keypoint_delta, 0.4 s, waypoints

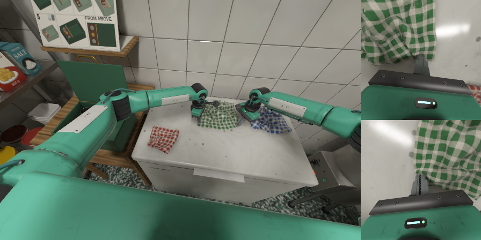R 348 638 474, -16 98 -8, -45 0 89, 2. L 114 636 498, 13 99 -6, -43 0 -90, 0. Base. Head 9 52. Camera 653, 0 79 62, 100 0 0

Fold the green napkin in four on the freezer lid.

R500502500502500495498501503 L500493500500500500500500500 B500500500
